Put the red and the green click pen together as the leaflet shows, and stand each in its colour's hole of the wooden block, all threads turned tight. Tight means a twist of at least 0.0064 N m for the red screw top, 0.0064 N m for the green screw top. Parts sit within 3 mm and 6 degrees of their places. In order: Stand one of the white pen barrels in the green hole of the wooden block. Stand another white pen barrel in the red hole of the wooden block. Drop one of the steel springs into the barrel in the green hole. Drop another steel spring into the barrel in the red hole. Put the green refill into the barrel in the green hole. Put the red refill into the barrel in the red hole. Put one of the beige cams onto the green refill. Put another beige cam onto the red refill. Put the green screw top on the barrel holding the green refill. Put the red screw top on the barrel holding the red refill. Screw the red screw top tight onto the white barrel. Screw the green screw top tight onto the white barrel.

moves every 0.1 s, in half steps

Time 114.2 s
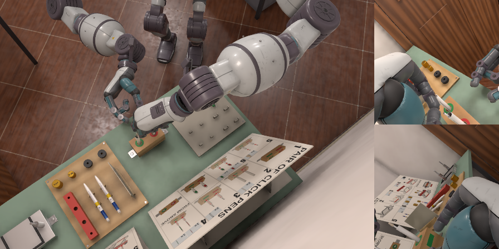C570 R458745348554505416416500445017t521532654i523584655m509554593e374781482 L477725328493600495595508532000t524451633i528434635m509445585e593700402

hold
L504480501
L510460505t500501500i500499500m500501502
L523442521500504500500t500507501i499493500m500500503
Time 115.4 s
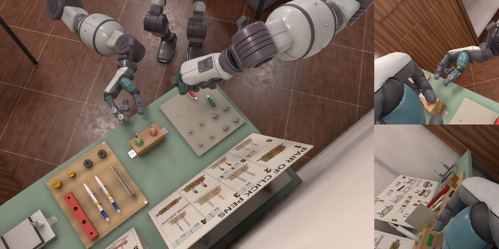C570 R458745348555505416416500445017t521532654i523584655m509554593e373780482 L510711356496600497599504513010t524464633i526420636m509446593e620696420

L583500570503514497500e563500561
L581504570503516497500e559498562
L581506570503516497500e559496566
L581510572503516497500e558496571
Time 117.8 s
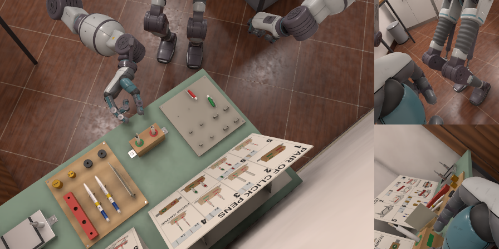C570 R458746348554505416416500446017t521532654i523584655m509554593e374781482 L573773441506599509583500444010t524464633i526420636m509446593e660684495

L476594538505514496500
L475594536505514494500
L476596538505514494500
L476596538505514496500
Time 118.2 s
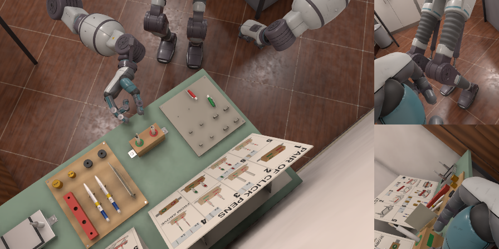C570 R458745348554505416416500446017t521532654i523584655m509554593e374781482 L568794449511599513576500435010t524464633i526420636m509446593e658693484

L476594538505514496500
L475594536505514494500e481558449
L475596536505514494500e476560446
L475594536505514494500
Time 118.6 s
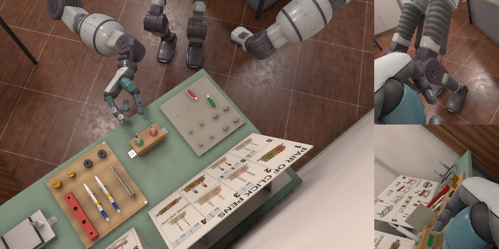C570 R458745348554505416416500446017t521532654i523584655m509554593e374780482 L563816458516597516568501427010t524464633i526420636m509446593e654706473

L476594538505514494500
L477592536503514495500
L478586533503512495500
L482566526503510495500
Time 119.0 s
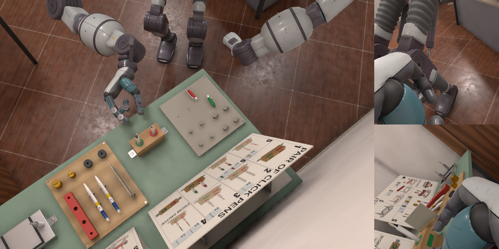C570 R458745348554505416416500446017t521532654i523584655m509554593e374780482 L558835465522596518561501421010t524464633i526420636m509446593e647722464

L488542518501506498500e479532479
L495520510
L499506502498502501500
hold
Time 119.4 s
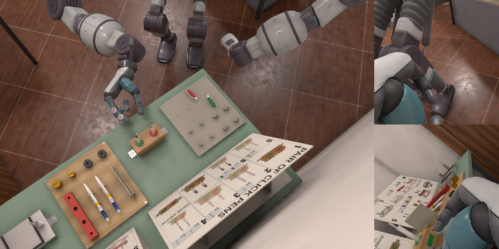C570 R458745348554505416416500445017t521532654i523584655m509554593e374781482 L557839467523596517559500419010t524464633i526420636m509446593e644727461

L500500500500500500500
R500500500
R500498500 L500504500e502510508
L500510500e502524516
Re497512490 L501516502e504534520
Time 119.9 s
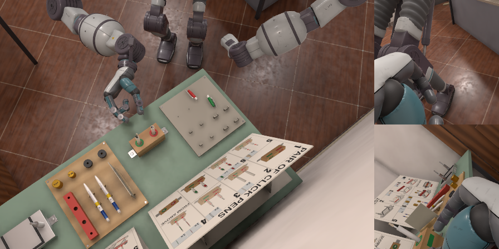C570 R458745348554505416416500445017t521532654i523584655m509554593e373781481 L557840467523596517559500419010t524464633i526420636m509446593e644729463

R500498500e499518488 L500522500e503538518
Re498522484 L500530500e502544516
Re496526480 L500534500500500500500e502548514
Re497530476 L498538501e502552514
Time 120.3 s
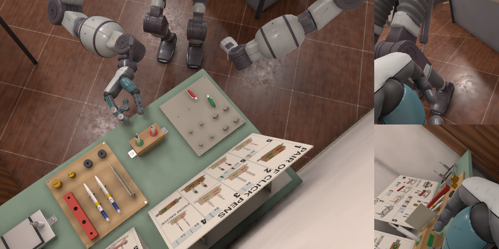C570 R458745348554505416416500445017t521532654i523584655m509554593e373786478 L557847467523596517559500419010t524464633i526420636m509446593e645738466

Re497534474 L498538501e503552512
Re498534471 L500540500e503552512
Re498534471 L500540500e503552512
Re499532473 L500538500e503550510
